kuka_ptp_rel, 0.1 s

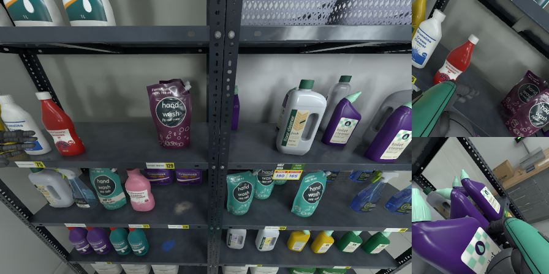R joints 9 48 50 83 37 -47 72, 435 -776 89, 97 -1 -25, -1 -100 -1, 78, tips 15 0 125, 21 93 126, 4 94 126, -13 93 122, -27 93 108. L joints -9 33 67 134 89 -81 64, 329 390 153, 56 -79 -26, -82 -58 0, 96, tips 15 17 120, 21 -109 123, 4 -112 123, -13 -112 119, -28 -109 99. Torso joints 431. Base. Camera 94 0 299, 89 1 -46, 1 -100 0

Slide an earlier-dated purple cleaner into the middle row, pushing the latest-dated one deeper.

R: PTP_REL {A1 0.01, A2 0.01, A3 -0.01, A4 -0.05, A5 0.02, A6 0.02, A7 -0.02}
R: GRIP(63.1)
L: GRIP(95.6)
